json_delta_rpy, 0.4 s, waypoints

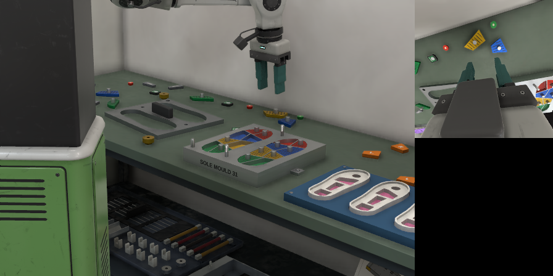R 681 -416 94, 7 -9 -99, -74 -67 0, 48. Base. Camera -972 -242 531, 94 -1 -33, 0 -100 1

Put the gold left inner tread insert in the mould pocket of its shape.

{"arm": {"position": {"x": 41.6, "y": -18.0, "z": -30.9}, "rotation": {"roll": -0.7, "pitch": -1.1, "yaw": 0.4}}}
